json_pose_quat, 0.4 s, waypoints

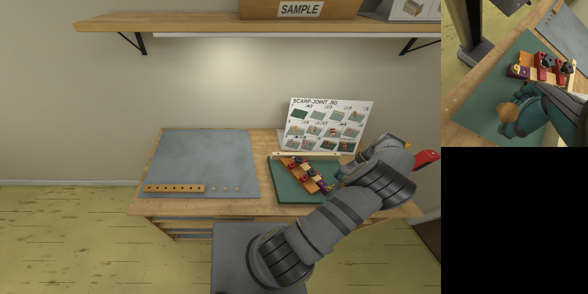R 347 -420 952, -11 -49 -87, 18 85 -50, 44, tips 12 11 105, 21 67 105, 5 67 105. Base. Head 0 49. Camera 18 158 1544, 66 0 -75, 0 -100 0
{"arm": {"position": [0.347, -0.420, 0.952], "rotation": [0.027, -0.103, -0.960, 0.257], "gripper": 0.044, "thumb": [0.012, 0.011, 0.105], "index": [0.021, 0.067, 0.105], "middle": [0.005, 0.067, 0.105]}, "base": [0.000, 0.000, 0.000], "head": [0.000, 0.849]}

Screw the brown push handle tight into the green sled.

{"arm": {"position": [0.346, -0.420, 0.951], "rotation": [-0.006, 0.022, -0.966, 0.258], "index": [0.020, 0.067, 0.105]}}
